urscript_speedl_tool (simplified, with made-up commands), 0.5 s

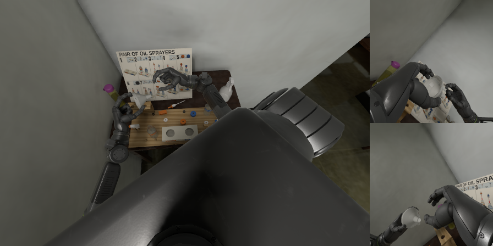R -119 426 398, -81 9 -58, -55 -47 69, 31, tips 15 23 124, 24 70 125, 6 70 125, -10 41 66, -21 39 59. L -208 433 308, 65 -2 76, 73 30 -61, 61, tips 15 -8 124, 24 -83 125, 6 -85 126, -10 -40 64, -22 -39 58. Base. Head -36 64. Camera 1452, 0 90 43, 100 0 0

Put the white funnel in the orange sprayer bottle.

right: speedl(in_tool([-0.093, -0.051, -0.134, 0.54, -0.87, 0.40]), a=5)
right: rq_move(172)
right: set_thumb([0.000, 0.000, 0.000])
right: set_index([0.000, 0.000, 0.000])
right: set_middle([0.000, 0.000, 0.000])
right: set_ring([0.000, 0.000, 0.000])
right: set_little([0.000, 0.000, 0.000])
left: speedl(in_tool([-0.036, 0.066, -0.016, -0.55, -0.90, 0.55]), a=5)
left: rq_move(101)
left: set_thumb([0.000, 0.000, 0.000])
left: set_index([0.000, 0.000, 0.000])
left: set_middle([0.000, 0.000, 0.000])
left: set_ring([0.000, 0.000, 0.000])
left: set_little([0.000, 0.000, 0.000])
set_base([0.000, 0.000, 0.000])
set_head([0.00, 0.00])
